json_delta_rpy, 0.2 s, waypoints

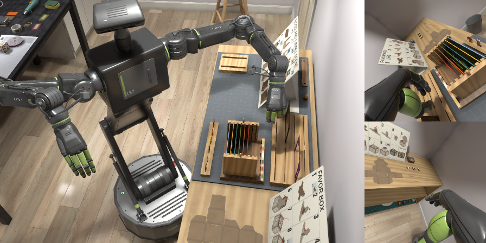R 374 -342 383, 0 0 -100, 100 0 0, 96, tips 15 -12 123, 21 106 124, 4 106 125, -13 107 122, -28 104 102. L 477 392 196, 7 5 -100, -71 71 -1, 16, tips 15 -31 125, 23 -62 126, 7 -62 125, -10 -40 66, -21 -39 60. Base. Camera 1189 -407 1332, -59 32 -74, 54 84 -7

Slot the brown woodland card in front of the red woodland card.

{"right": {"position": {"x": -0.3, "y": -0.1, "z": 0.3}, "rotation": {"roll": 0.0, "pitch": -0.1, "yaw": 0.0}}, "left": {"position": {"x": -2.0, "y": 24.6, "z": -0.1}, "rotation": {"roll": 0.0, "pitch": 0.0, "yaw": 18.5}, "thumb": {"thumb_x": 0.1, "thumb_y": 0.2, "thumb_z": 0.0}, "index": {"index_x": -0.2, "index_y": -0.2, "index_z": 0.0}, "middle": {"middle_x": 0.0, "middle_y": -0.1, "middle_z": 0.0}, "ring": {"ring_x": 0.0, "ring_y": 0.1, "ring_z": -0.5}, "little": {"little_x": 0.2, "little_y": 0.0, "little_z": 0.1}}}
